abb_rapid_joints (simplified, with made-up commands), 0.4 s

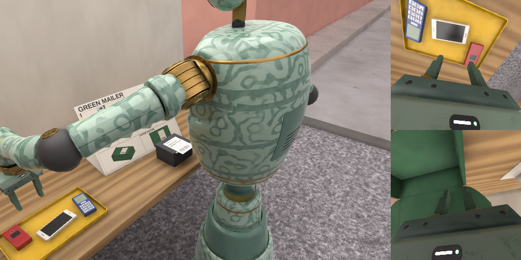R joints -26 32 17 127 50 -68 26, 365 -396 118, 66 0 -75, -2 100 -1, 30. L joints 52 72 -62 73 107 -89 30, 422 565 127, 0 0 -100, -8 100 0, 59. Torso joints 409. Base. Camera -391 729 764, 54 -66 -53, -78 -63 -2
T_ROB_R: MoveAbsJ [-26.0,32.3,17.0,126.5,50.3,-68.2,25.6], v10, fine, tool0;
T_ROB_R: g_MoveTo 30.0;
T_ROB_L: MoveAbsJ [51.6,71.6,-61.6,72.8,107.4,-88.7,29.8], v10, fine, tool0;
T_ROB_L: g_MoveTo 58.9;
Set_torso [409.2];
Set_base [0.0,0.0,0.0];

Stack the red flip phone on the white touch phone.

T_ROB_R: MoveAbsJ [-26.0,32.4,17.1,126.3,50.4,-68.1,25.5], v150, fine, tool0;
T_ROB_L: MoveAbsJ [51.6,71.6,-61.7,73.0,107.3,-88.8,30.0], v150, fine, tool0;
Set_base [10.9,55.5,0.0];
